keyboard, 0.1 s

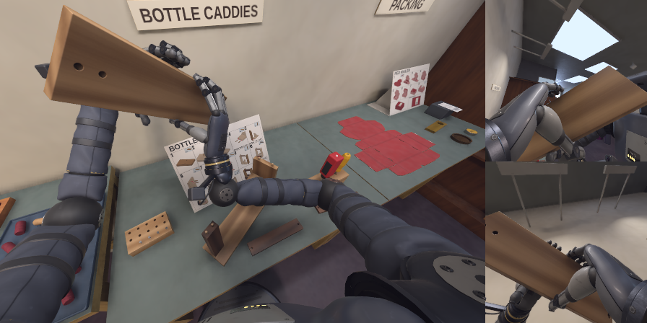R -124 172 342, -71 -40 58, 63 -73 27, 96, tips 16 -10 124, 20 101 125, 4 101 125, -13 101 122, -27 94 108. L -155 131 305, 72 23 -66, -56 75 -35, 96, tips 15 21 118, 21 -115 119, 4 -116 120, -12 -117 116, -28 -113 95. Base. Head -12 47. Camera 654, 0 73 68, 100 0 0

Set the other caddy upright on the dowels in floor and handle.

R> x15 L> index 0 1 0 little 0 1 0
